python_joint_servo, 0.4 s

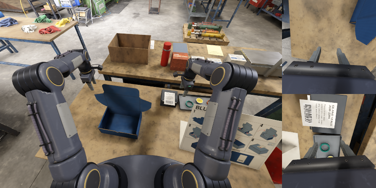R joints 0 47 -14 68 -11 63 -94, 586 -300 130, 0 0 -100, 100 -1 0, 71. L joints 3 44 -10 62 -14 71 -96, 591 325 181, 0 0 -100, -100 1 0, 50. Torso joints 527. Base. Head 0 50. Camera 51 0 737, 64 0 -77, 0 -100 0
right.servo_j([-0.003, 0.815, -0.238, 1.195, -0.194, 1.097, -1.635])
right.gripper.move(0.071)
left.servo_j([0.045, 0.763, -0.176, 1.086, -0.236, 1.246, -1.676])
left.gripper.move(0.050)
torso.move(0.527)
base.move(0.000, 0.000, 0.000)
head.move(-0.002, 0.873)

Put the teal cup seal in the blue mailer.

right.servo_j([0.155, 0.756, -0.237, 1.318, -0.207, 0.980, -1.785])
left.servo_j([0.045, 0.765, -0.176, 1.084, -0.237, 1.247, -1.676])
